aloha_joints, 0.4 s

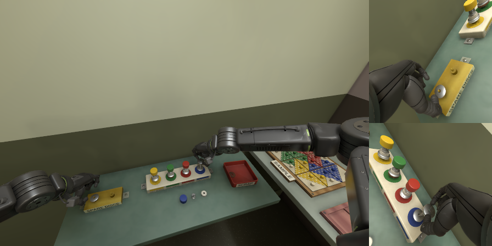R joints 101 59 -117 115 59 -43 48, 518 -200 839, 0 0 -100, 92 39 0, 14, tips 14 21 91, 15 57 91, 5 38 54, -8 35 48, -18 35 44. L joints 82 65 -99 116 56 -47 41, 504 217 817, 0 0 -100, -92 40 0, 23, tips 13 -14 90, 14 -64 92, 5 -37 62, -8 -34 55, -18 -33 50. Torso joints 628. Base. Camera 139 -24 1317, 80 -22 -56, -27 -96 0
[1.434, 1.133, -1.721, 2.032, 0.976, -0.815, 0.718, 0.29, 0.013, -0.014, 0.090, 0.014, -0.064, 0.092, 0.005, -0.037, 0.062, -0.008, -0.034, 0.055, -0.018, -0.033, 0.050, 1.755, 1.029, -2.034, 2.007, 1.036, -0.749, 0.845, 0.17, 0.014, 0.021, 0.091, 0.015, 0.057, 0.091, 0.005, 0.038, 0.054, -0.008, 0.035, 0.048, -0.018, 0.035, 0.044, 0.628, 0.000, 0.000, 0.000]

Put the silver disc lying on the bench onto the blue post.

[1.434, 1.133, -1.721, 2.032, 0.976, -0.815, 0.718, 0.30, 0.013, -0.014, 0.091, 0.013, -0.064, 0.092, 0.005, -0.037, 0.062, -0.008, -0.034, 0.055, -0.018, -0.033, 0.050, 1.721, 1.020, -2.035, 1.996, 0.995, -0.732, 0.869, 0.00, 0.013, 0.023, 0.089, 0.015, 0.052, 0.090, 0.005, 0.038, 0.055, -0.008, 0.035, 0.048, -0.017, 0.034, 0.045, 0.628, 0.000, 0.000, 0.000]
